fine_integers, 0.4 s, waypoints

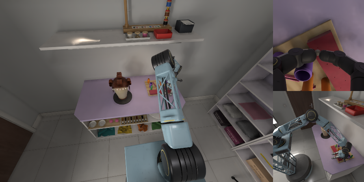R 791 -328 55, 0 0 -100, -87 50 0, 4, tips 0 -16 158, 30 118 163, 0 11 160, -30 118 163. Base. Camera 19 191 938, 66 -10 -74, -15 -99 0
79145,-32776,5471,15721,-27178,-66,395,0,-1603,15775,3034,11774,16302,0,1122,15973,-3034,11782,16270,0,0,0

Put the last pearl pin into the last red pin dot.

78632,-32113,9426,15471,-27588,-933,0,0,-1076,15497,3034,10500,17133,0,268,15512,-3034,10509,17121,-8,0,-4
